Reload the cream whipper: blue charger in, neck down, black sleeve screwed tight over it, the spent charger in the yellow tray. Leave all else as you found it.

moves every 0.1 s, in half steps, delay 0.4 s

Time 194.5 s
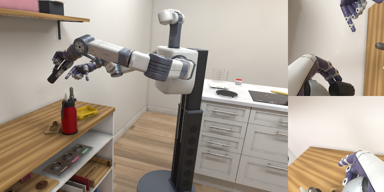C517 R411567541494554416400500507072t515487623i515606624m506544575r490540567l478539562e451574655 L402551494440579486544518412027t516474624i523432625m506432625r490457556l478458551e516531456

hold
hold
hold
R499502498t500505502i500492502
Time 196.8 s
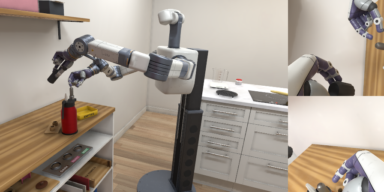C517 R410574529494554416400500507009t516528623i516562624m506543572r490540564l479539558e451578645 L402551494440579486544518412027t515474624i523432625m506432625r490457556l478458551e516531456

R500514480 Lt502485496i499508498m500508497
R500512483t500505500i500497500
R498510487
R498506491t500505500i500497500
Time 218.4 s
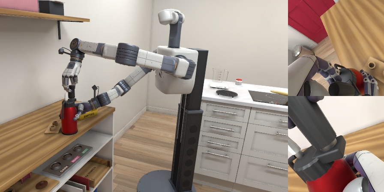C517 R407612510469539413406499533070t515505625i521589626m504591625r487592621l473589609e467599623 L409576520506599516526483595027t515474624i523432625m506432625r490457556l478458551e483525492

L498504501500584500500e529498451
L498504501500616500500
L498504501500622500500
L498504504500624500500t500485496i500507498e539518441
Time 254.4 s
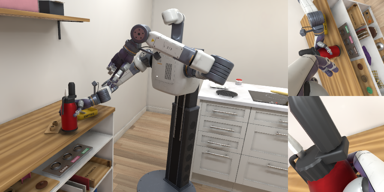C517 R408607508471539413405500532069t515505624i520589625m503591625r487592622l472589609e445598624 L472550460453574452526459413080t515501624i524406626m506406625r490460566l478461560e573530451

Rt504543492i500479499l500498501
Rt504545491i500478499m501486499r500492500l499498501
hold
Rl499500500
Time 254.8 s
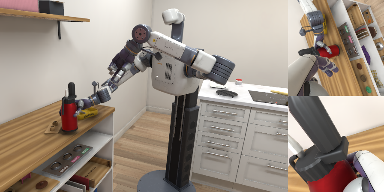C517 R408607508471539413405500531070t514505624i520589626m503591625r487592622l473589609e444597624 L473550460453574451526459413080t515501624i524406626m506406625r490460566l478461560e574530451

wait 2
R497496492500498500500
R492496479500494500500t504544491m501487498l500501500
R482496456503490500500
R472496436503484500500
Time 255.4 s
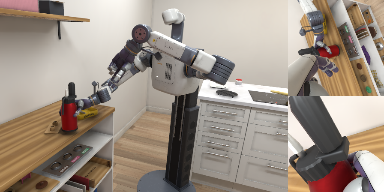C517 R408607508471539413405500531070t515505624i520589625m503591625r487592622l472588610e444597624 L473550460453574451526459413080t515501624i524406626m506406625r490460566l478461560e574530451

R466498421503480500500t503543492i501479499r501493500l501499500e486478444
R460498413501478502500t503541493i501480500m501488499e485472436
R459496408501478502500e486468428
R461496407503478500500t504542492i500480499l500498500e489464421
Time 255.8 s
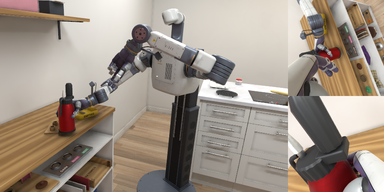C517 R405607503475540412404500527069t514505624i520589625m504591625r487592622l472589609e444597621 L473550460453574451526459413080t515501624i524406626m506406625r490460566l478461560e574530451

R460494405503478500500t504545491i500478499m500486498l499498501e492458416
R460496405503476500500e498452410
R460496410503478500500e503446406
R464498417503480500500l500499500e509440401
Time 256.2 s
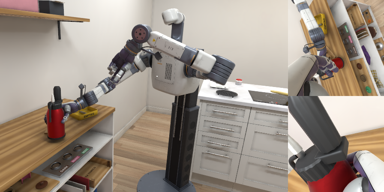C517 R398607485488540409401499513070t514505624i521589626m504591625r487592622l473589609e442593609 L473550460453574451526459413080t515501624i524406626m506406625r490460566l478461560e574530451

R471498434501484502500t504544491l500501500e513444413
R478500454501488502500e516454428
R489504476e514474455
R496506491e511490477
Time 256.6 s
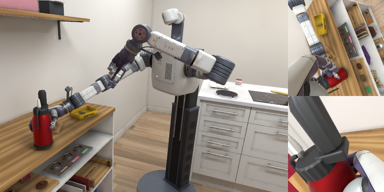C517 R391608467502542409400499497070t514505624i520589626m503591625r487592622l472588610e441584592 L473550460453574451526459413080t515501624i524406626m506406625r490460566l478461560e574530451

R500508500t503541493i500480499m501488499e506502491
R500510503t503540494i500481500e505504494
R501510502t503538494i501482500e505504494
R501508502t504542492i500480499e504504495
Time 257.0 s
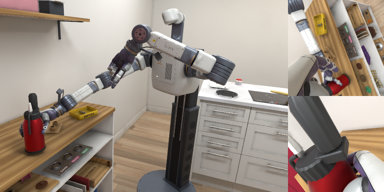C517 R387609459509542410401498490069t515505624i520589626m503591625r487592622l472589609e444575577 L473550460453574451526459413080t515501624i524406626m506406625r490460566l478461560e574530451

R503504500t504545491i500478499m501486498e502502496
Rt504546490r501492500l499500500e499500498
R501498502t504545491
Rt504544491
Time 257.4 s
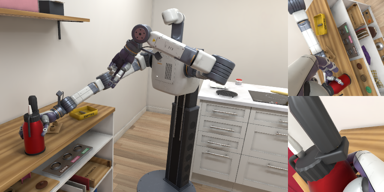C517 R387611459508542410401499490070t515505624i521589626m504591625r487592622l472589609e445576576 L473550460453574451526459413080t515501624i524406626m506406625r490460566l478461560e574530451

Rt503542492i500480499m500487498r500493500
hold
hold
R503500500500500500500t501521499i500490501m501494500r500496500
Rt500499500i500500501m501500500r501500500
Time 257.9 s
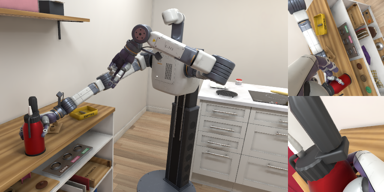C517 R387612459508542410401498490069t515505624i521589625m504591625r487592622l471588610e446576575 L473550460453574451526459413080t515501624i524406626m506406625r490460566l478461560e574530451

Rt500498500i500502500m500502500r500502500l500502499
Rt500496500i500503500m500504500r500504500l500504499
Rt500489500i500509500m500510500r500507500l500510496
Rt500483498i500512499m500514500r500510500l499517492
Rt500488498i501510498m500510500r500508500l500513494
R500500500t500496499i501508497r500507500
